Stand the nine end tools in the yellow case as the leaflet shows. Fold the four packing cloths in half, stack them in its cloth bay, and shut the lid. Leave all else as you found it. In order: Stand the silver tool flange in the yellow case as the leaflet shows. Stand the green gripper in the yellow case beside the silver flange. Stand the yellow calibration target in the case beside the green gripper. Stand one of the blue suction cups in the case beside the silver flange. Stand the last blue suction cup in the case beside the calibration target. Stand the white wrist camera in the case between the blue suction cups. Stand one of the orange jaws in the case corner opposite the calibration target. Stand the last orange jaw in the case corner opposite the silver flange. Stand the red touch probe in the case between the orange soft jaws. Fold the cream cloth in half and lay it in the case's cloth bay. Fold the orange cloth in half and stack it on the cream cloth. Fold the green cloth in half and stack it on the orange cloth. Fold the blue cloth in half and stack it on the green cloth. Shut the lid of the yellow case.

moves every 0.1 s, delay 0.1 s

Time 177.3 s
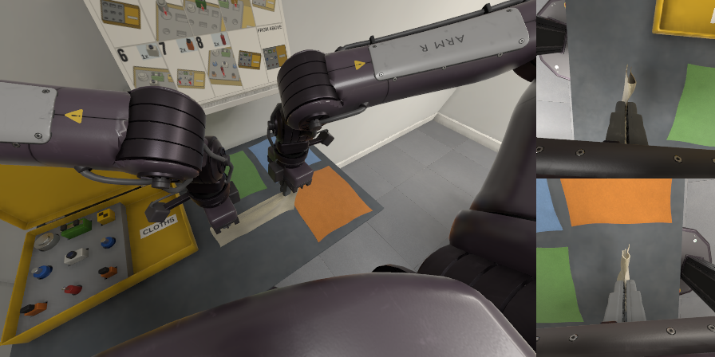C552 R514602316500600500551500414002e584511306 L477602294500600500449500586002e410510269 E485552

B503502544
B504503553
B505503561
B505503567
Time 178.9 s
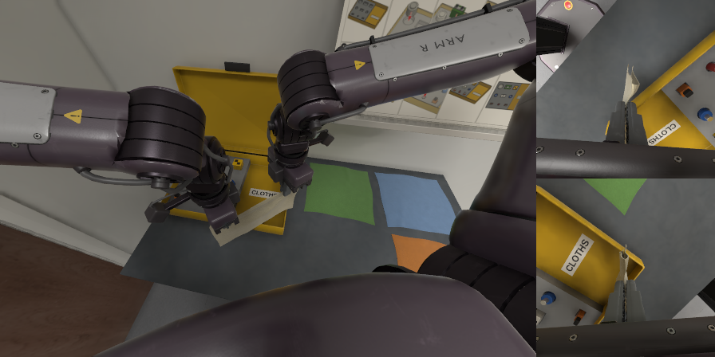C552 R514602316501600500551500414002e585511305 L477602294500600500449500586002e411510270 E485552

hold
hold
B500500500
hold
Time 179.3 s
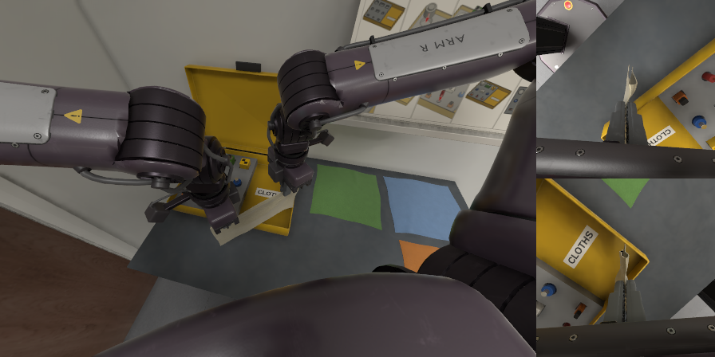C552 R514602316501600500551500414002e585511305 L477602294500600500449500586002e411510270 E485552

hold
hold
hold
hold
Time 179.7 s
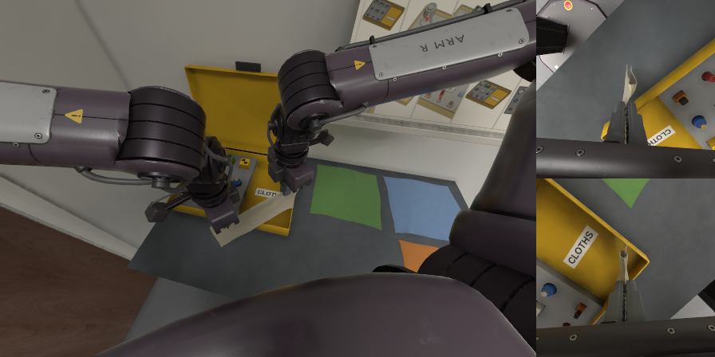C552 R514602316501600500551500414002e585511305 L477602294500600500449500586002e410510270 E485552

hold
hold
hold
hold
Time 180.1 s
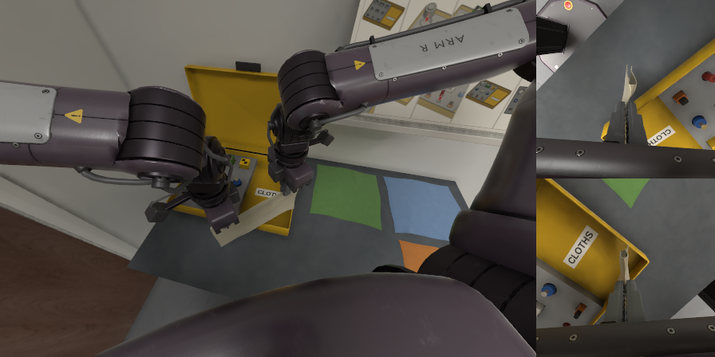C552 R514602316501600500551500414002e585511305 L477602294500600500449500586002e410510270 E485552

hold
hold
hold
hold
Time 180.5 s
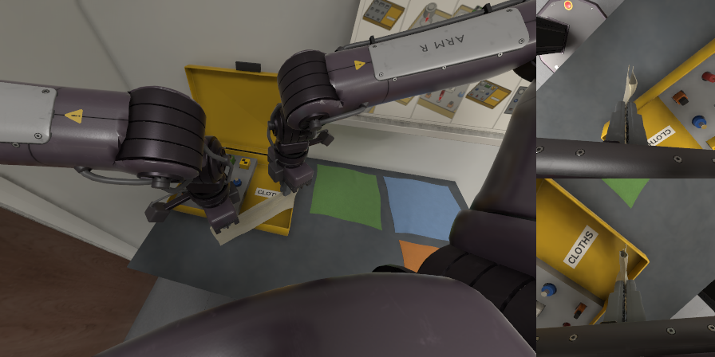C552 R514602316501600500551500414002e585511305 L477602294500600500449500586002e410510270 E485552

hold
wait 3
R499500503500498500500 L500499501500498500500
R498500508500495499500 L501499504500496500500
R498499514500494499500 L502500507499494500500
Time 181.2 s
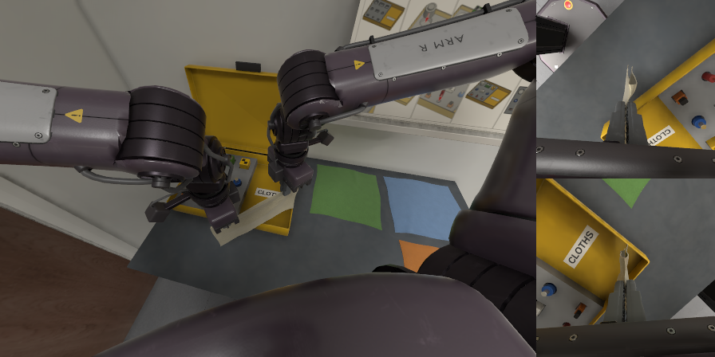C552 R514602316500600500551500414002e584511305 L477602294500600500449500586002e410510270 E485552

R497499519500493499500 L503500510499492499500
R496500523499491499500 L505499512499491499500
R496500525499489498500 L506499513499490499500
R496499525500489498500 L506500514499489499500
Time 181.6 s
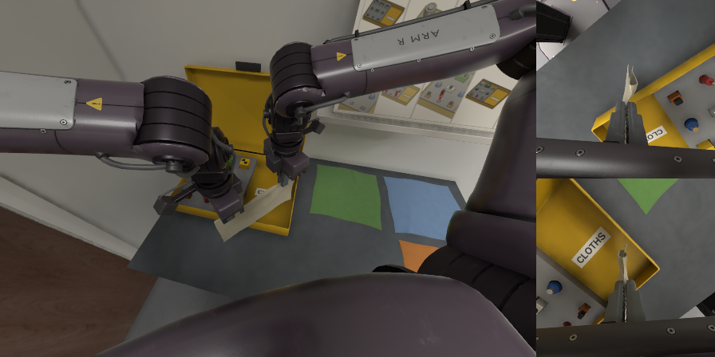C552 R513602324502600499560498420002e580511307 L478602298501600499440502580002e412511272 E485552

R496499524500490499500e483496503 L507500513499489499500
R497499524500490498500 L508499512499490498500
R498499523500490498500 L509499513499490498500
R497499522500489498500 L509500512499489498500
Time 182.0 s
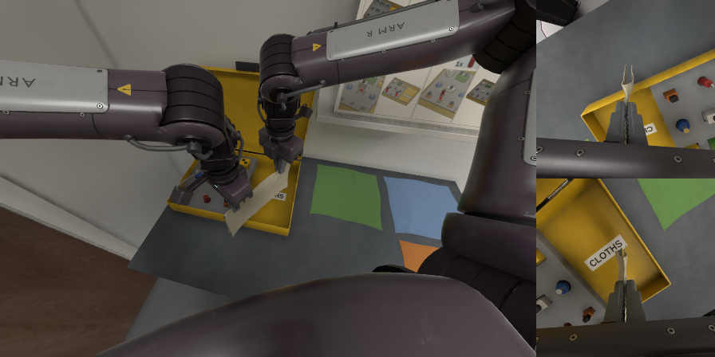C552 R511602337505600499573495432002e573509308 L482602305503600497427505568002e415513275 E485552

R498499522500489498500 L510500512499489498500
R498500521500490497500 L511500512499490498500
R499500519500490497500 L512500511499490498500
R499500519501490497500 L512500511499490498500
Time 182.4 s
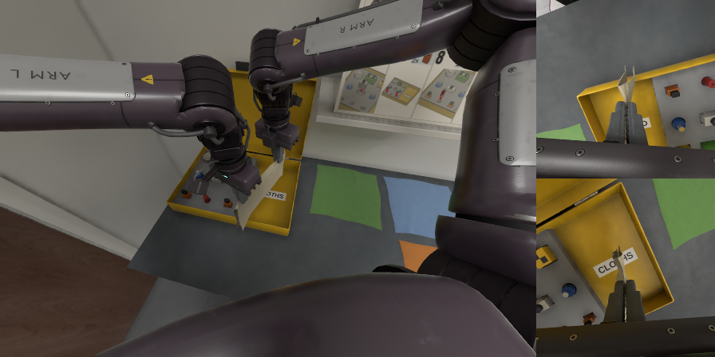C552 R511602345508600499582492443002e565509310 L486602310506600496418508557002e419515278 E485552

R499500518501490497500 L513500511499490498500e510503506
R500500517501490497500 L513500511499490497500
R500500517501490497500 L514501511499490497500
R501501517500490496500 L515502510499490497500
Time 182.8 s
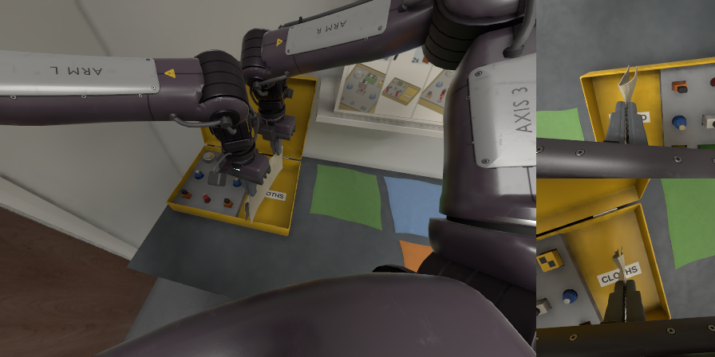C552 R510602355514599501590488458002e558509310 L492602316511599495410512542002e423517281 E485552

R502503515500490496500 L516502510499490497500
R506505512500492496500 L518504508499491497500
R512507508500493497500e492502501 L522507505500492496500
R517510503500495498500e501502502 L524510501500494497500
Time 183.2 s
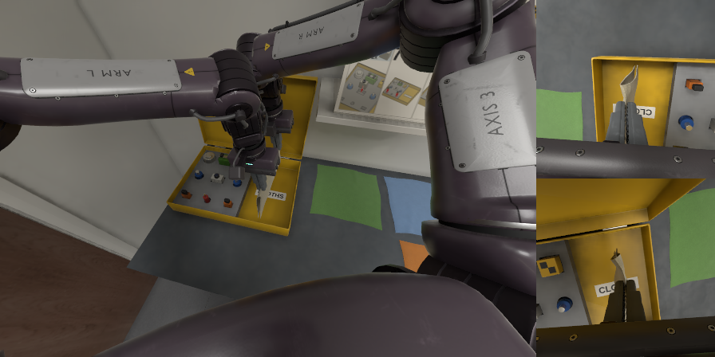C552 R511603362518598503594483470002e551510311 L499603321515599495406516529002e427521284 E485552

R519512499500497498500e509508506 L524513498500497498500
R519515497500498499500e514513509 L522515496500498498500
R517517496500499499500 L518517496
R513517496 L513517497
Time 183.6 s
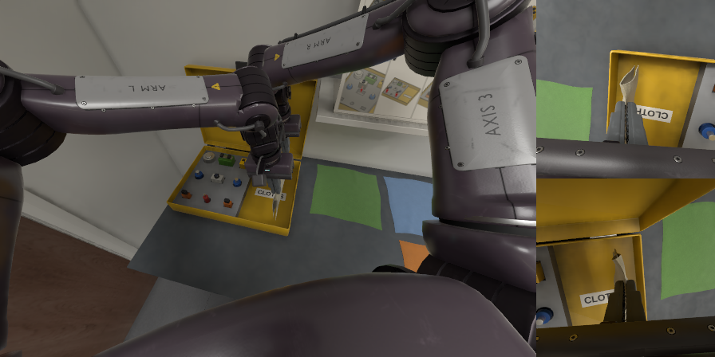C552 R519610363522598504595480477002e555512313 L510610321520598495404520522002e432526288 E485552

R508515496 L508515496
R504511497 L504511497
R502506498e502509505 L502507497
R501503498 L500503498
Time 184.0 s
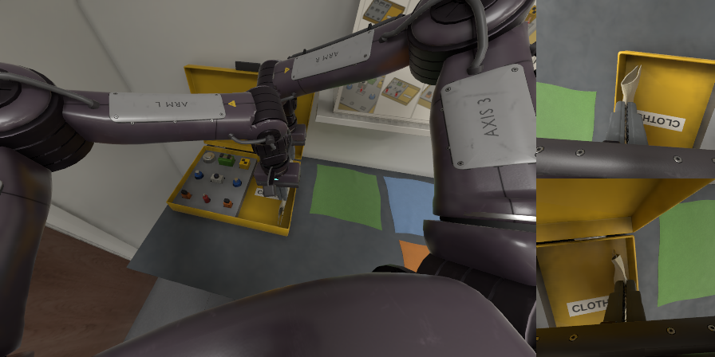C552 R523616362522597504595479477002e558515314 L514616320520598495405520521002e436530290 E485552

hold
hold
hold
hold
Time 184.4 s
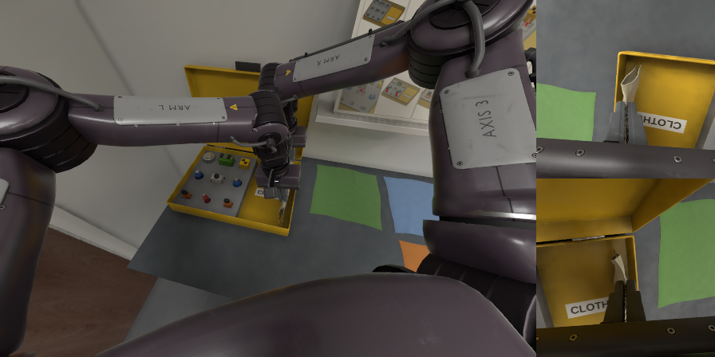C552 R524618362522597504595479477002e560516315 L515618320520598496405521522002e436530290 E485552

hold
hold
hold
R499501499 L499501499
R498503499500499500500 L498503499
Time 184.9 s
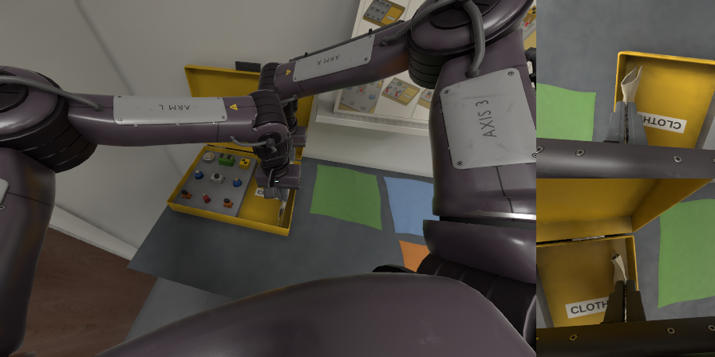C552 R524618362522597504595479477002e560516315 L515618320520598495405521522002e436530290 E485552

R497506499 L497507499500499500500
R496508500 L495509499
R493509501 L492509500e496503500
R490509501 L489509501e493501499
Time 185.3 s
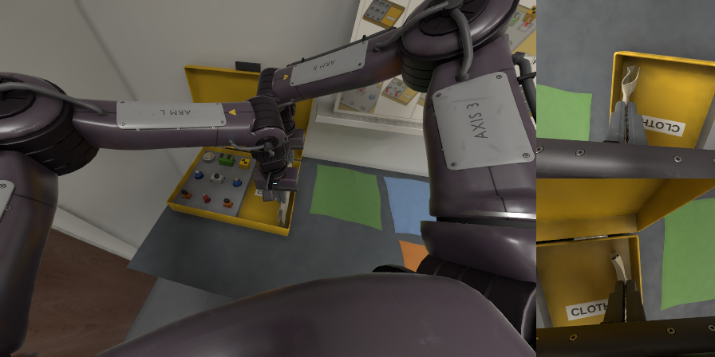C552 R523621362522597504595479477002e558518316 L513621320520598496404521521002e435532291 E485552

R488508501e487513506 L488508502
R488508502e489516507 L488508502
R488508502e488515506 L489508502
R489509501 L489509501
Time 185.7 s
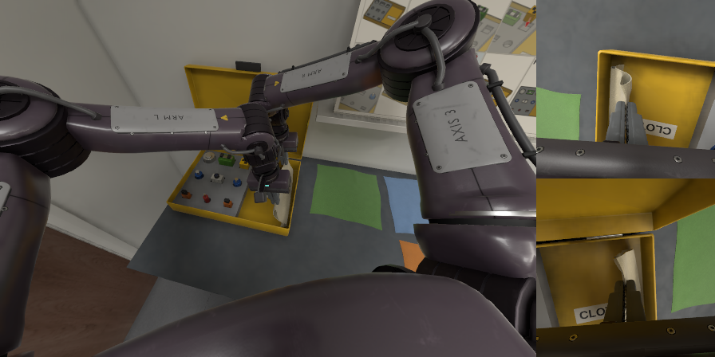C552 R518624364522597504595479478002e555523318 L509624322520598496404520521002e433533290 E485552

R489509501 L489509501
R489509501 L489509501
R489509501 L489509501
R490509502 L489509501
